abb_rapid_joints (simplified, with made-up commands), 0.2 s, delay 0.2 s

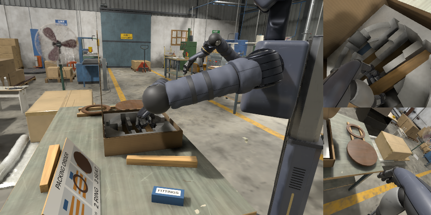R joints 70 63 -44 133 68 -99 58, 448 -248 266, 0 0 -100, 100 0 0, 96, tips 15 -12 123, 21 106 124, 4 106 125, -13 107 122, -28 104 102. L joints 70 33 -85 102 48 -98 112, 529 141 35, -14 -13 -98, -70 -68 19, 27, tips 15 -26 124, 24 -68 125, 6 -68 125, -10 -43 56, -22 -42 51. Torso joints 681. Base. Camera 44 923 428, 44 -85 -30, -88 -47 3
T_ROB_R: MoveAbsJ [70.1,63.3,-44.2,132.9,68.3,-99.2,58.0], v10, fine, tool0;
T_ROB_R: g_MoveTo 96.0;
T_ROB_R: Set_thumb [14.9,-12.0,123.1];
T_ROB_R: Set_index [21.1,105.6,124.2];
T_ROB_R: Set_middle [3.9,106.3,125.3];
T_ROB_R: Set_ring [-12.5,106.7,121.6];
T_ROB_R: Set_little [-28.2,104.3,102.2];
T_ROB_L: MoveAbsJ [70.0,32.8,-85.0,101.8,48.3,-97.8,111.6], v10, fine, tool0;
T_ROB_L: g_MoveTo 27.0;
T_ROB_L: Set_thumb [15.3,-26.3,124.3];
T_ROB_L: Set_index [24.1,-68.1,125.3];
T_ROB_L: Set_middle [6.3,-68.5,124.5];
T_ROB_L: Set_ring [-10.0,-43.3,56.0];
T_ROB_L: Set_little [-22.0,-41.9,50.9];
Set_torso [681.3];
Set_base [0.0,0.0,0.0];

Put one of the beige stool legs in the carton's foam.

T_ROB_L: MoveAbsJ [70.1,32.8,-85.0,101.9,48.4,-97.9,111.5], v10, fine, tool0;
T_ROB_L: g_MoveTo 36.4;
T_ROB_L: Set_thumb [15.3,-21.0,124.3];
T_ROB_L: Set_index [24.2,-73.7,125.4];
T_ROB_L: Set_middle [6.3,-74.1,124.7];
T_ROB_L: Set_ring [-10.1,-43.5,55.9];
T_ROB_L: Set_little [-21.6,-41.9,50.9];
